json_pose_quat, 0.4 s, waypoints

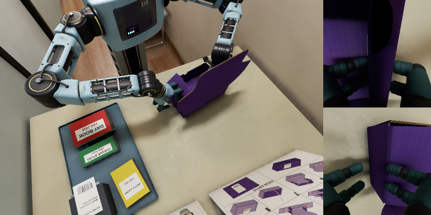R 426 -61 73, 4 47 -88, 6 88 47, 36, tips 19 -30 114, 19 22 110, -19 22 110, -19 -31 115. L 445 210 -1, 1 14 -99, 5 99 14, 5, tips 19 2 107, 19 -20 108, -19 -20 108, -19 1 106. Base. Camera 716 -313 706, -40 26 -88, 60 80 -3
{"right": {"position": [0.426, -0.061, 0.073], "rotation": [0.011, 0.034, 0.969, 0.243], "gripper": 0.036, "thumb": [0.019, -0.030, 0.114], "index": [0.019, 0.022, 0.110], "middle": [-0.019, 0.022, 0.110], "ring": [-0.019, -0.031, 0.115]}, "left": {"position": [0.445, 0.210, -0.001], "rotation": [0.005, 0.023, 0.997, 0.071], "gripper": 0.005, "thumb": [0.019, 0.002, 0.107], "index": [0.019, -0.020, 0.108], "middle": [-0.019, -0.020, 0.108], "ring": [-0.019, 0.001, 0.106]}, "base": [0.000, 0.000, 0.000]}

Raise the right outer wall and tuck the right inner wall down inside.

{"right": {"position": [0.430, -0.029, 0.058], "rotation": [0.011, 0.038, 0.977, 0.210], "gripper": 0.047, "thumb": [0.019, -0.031, 0.114], "index": [0.019, 0.035, 0.116], "middle": [-0.019, 0.035, 0.116], "ring": [-0.019, -0.030, 0.114]}, "left": {"position": [0.444, 0.208, -0.012], "rotation": [0.002, 0.024, 0.997, 0.075], "gripper": 0.000, "thumb": [0.019, -0.003, 0.104], "index": [0.019, -0.016, 0.106], "middle": [-0.019, -0.016, 0.106], "ring": [-0.019, -0.004, 0.104]}, "base": [0.000, 0.000, 0.001]}
